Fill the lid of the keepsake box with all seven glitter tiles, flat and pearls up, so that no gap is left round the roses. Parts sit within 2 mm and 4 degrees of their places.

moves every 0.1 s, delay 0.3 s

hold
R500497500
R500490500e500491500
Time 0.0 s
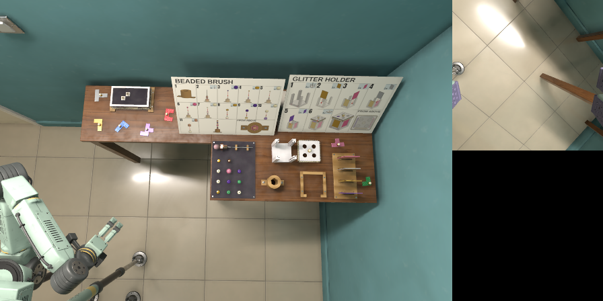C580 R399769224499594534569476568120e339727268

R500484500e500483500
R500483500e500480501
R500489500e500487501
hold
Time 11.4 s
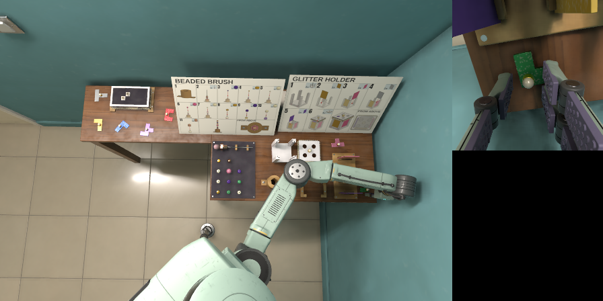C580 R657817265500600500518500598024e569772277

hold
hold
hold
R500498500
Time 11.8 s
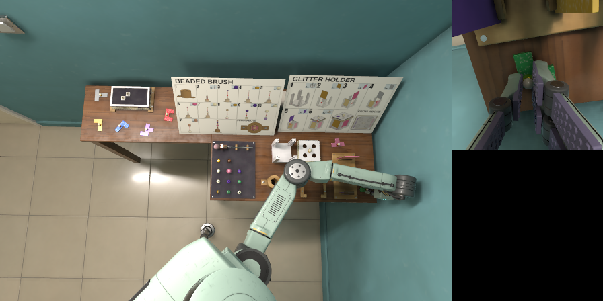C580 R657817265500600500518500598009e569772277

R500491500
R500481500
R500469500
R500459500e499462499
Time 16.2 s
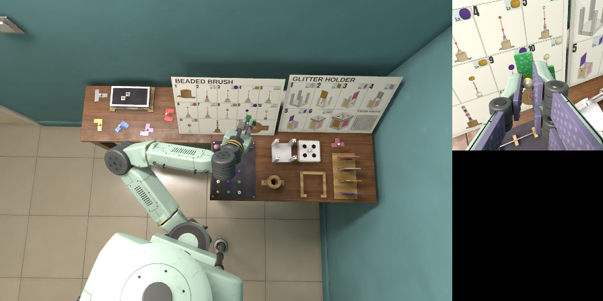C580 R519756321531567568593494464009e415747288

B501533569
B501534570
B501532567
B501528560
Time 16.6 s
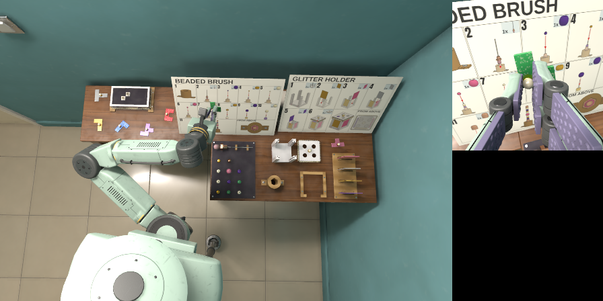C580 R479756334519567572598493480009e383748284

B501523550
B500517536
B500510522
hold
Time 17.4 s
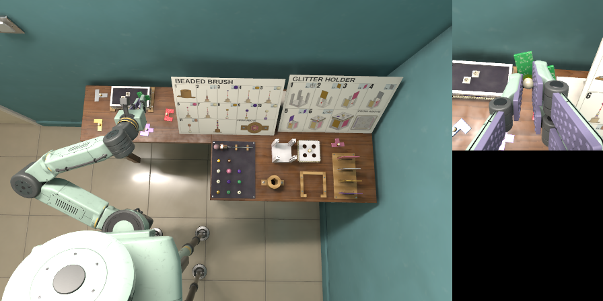C580 R429755340503567574600493502009e346748270

R496522503497501501500
R490543506493502502500
R481550512486504504500
R473544516480505505500
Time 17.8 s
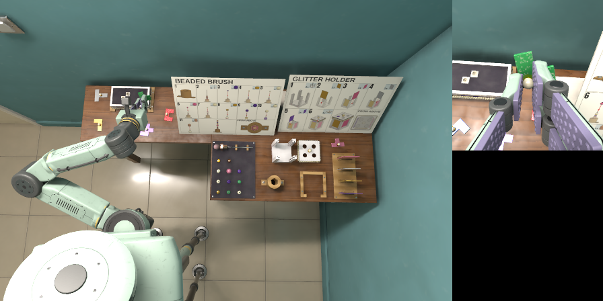C580 R428758340503568573600494502009e346749270

R468542519476506505500e500509502
R466541520475507505500
R465542521474508505500
R466541521474509505500
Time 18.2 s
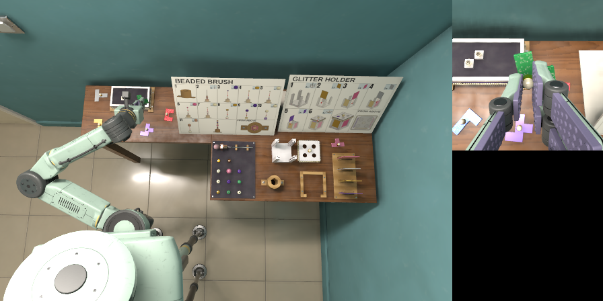C580 R418778347503585553600500495009e344758270

R468540520476508504500
R469538519478508503500
R477529514484506502500
R486518508490503501500e509500513
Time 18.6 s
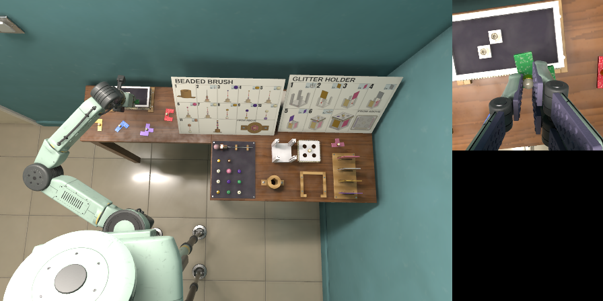C580 R404796355501598517598502482009e348761278

R494508504496501501500
hold
hold
hold
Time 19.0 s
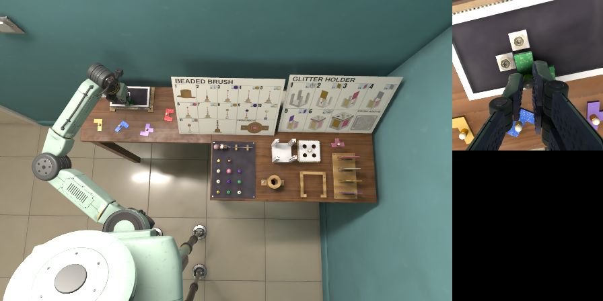C580 R396805360501600500597499476009e352762283

hold
hold
R501500500
hold
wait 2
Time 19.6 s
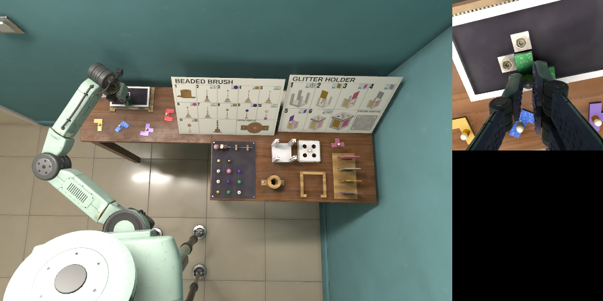C580 R397805360500600500597500476009e352762283

R500500500499500500500
R500501500
R500503500500499500500
R500504500
R500504499
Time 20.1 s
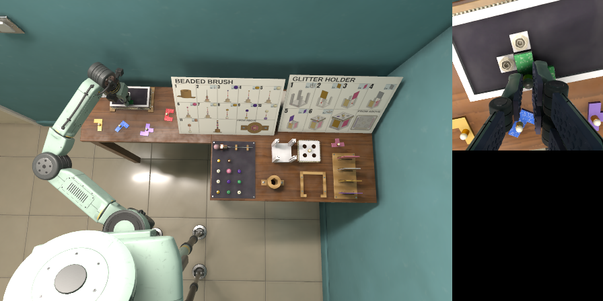C580 R397805360500600500597500476009e352762284

R500504500
R500504500
R500502500
R500500500
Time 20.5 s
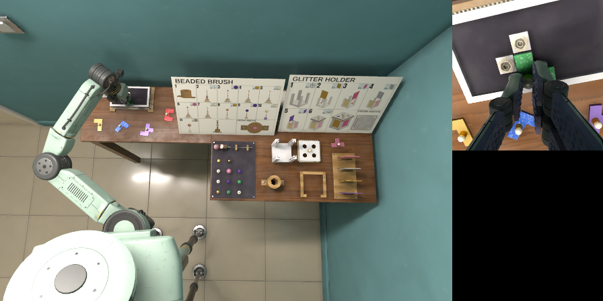C580 R397807360500600500597500477009e352763283

hold
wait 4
R501500500500500500510
hold
hold
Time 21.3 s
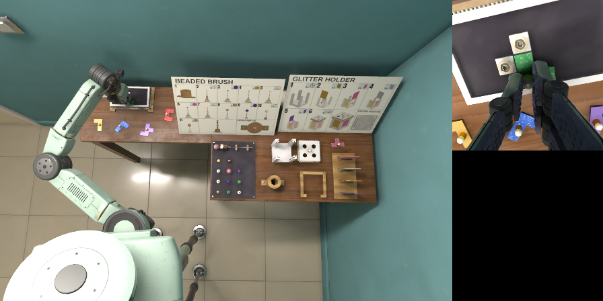C580 R397807360500600500597500477009e352764283

hold
R500499500
R500493500e500489499
R500485500e500478497
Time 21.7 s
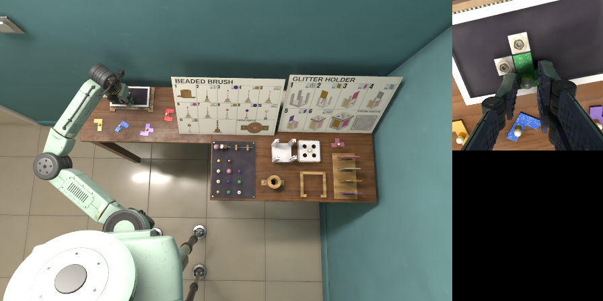C580 R397807360500600500597500477019e352764284

R500475498502500501500e499474494
R500466496506499502503
R501461493513497503500
R502459489519496503511
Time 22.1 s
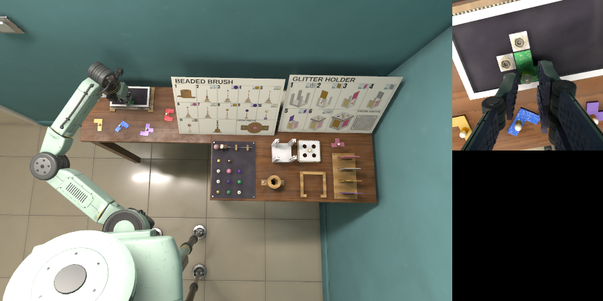C580 R397801359500600501597501477019e352757282

R502459486524495504500e482484463
R502460486526495504500e483485461
R503461486526495503500
R503462485526495503500
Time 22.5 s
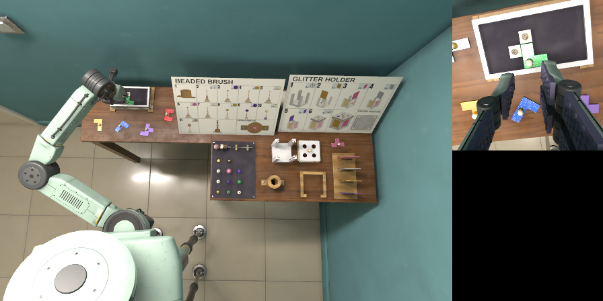C580 R398784355494596527598511484030e346749271

R502469485525496502500
R502479487524496502500
R501490490518497501500
R501497494512498501500e495505485
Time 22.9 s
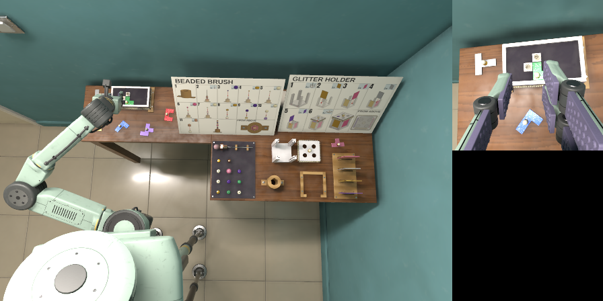C580 R399769349487579560598519497030e340747257

R501499497
R500500499501500500500
hold
R500500500500500500500
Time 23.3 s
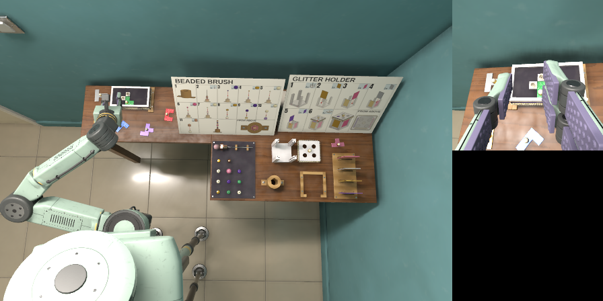C580 R399766346483566574598520504030e338749250

R500500500
B498496491
B494488476
B489479458
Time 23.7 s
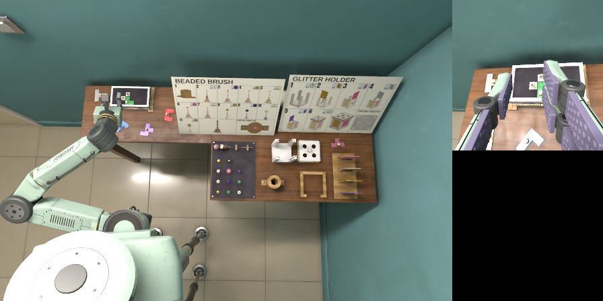C580 R399766346484565574598520504030e338749250

B485472446
B483470439
B484471442
B486475449
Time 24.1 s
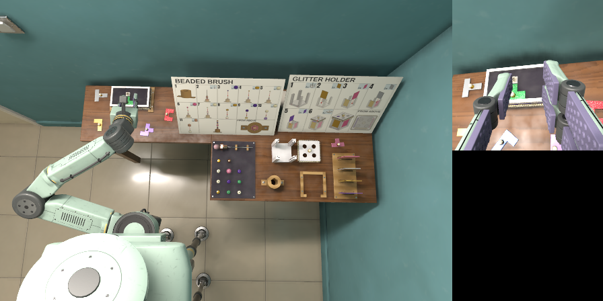C580 R426766344492566575598520493030e355749255

B490482462
B495491480
B500496491
B503493485
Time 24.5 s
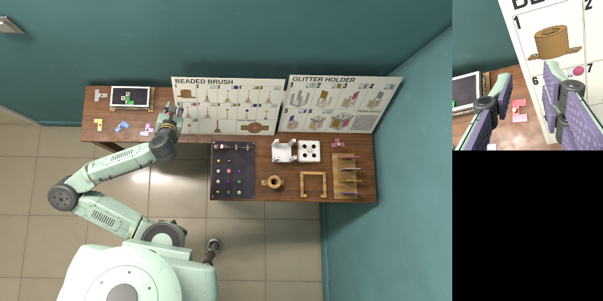C580 R463766337503566575596520479030e379749260

B506485471
B508477456
B510471444
B511467435
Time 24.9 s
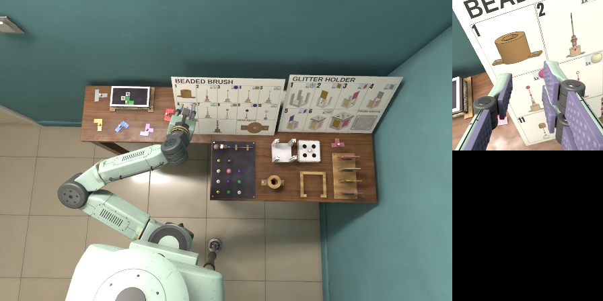C580 R474766336507566575594520474030e387749263

B512464430
B512462427
B512463427
B511466432
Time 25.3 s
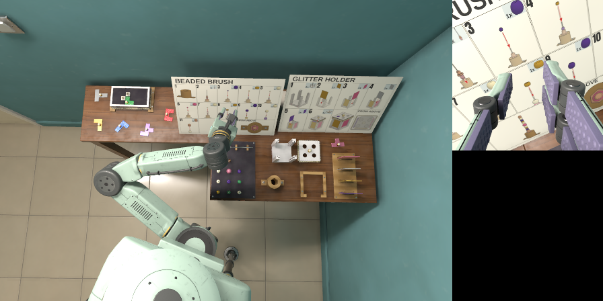C580 R519766329520566573588520457030e420749273

B510470439
B509475451
B507481462
B504488475
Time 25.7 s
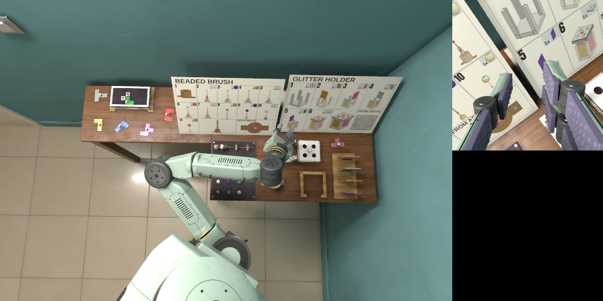C580 R567766312534566567578520441030e459749278

B502495489
hold
hold
hold
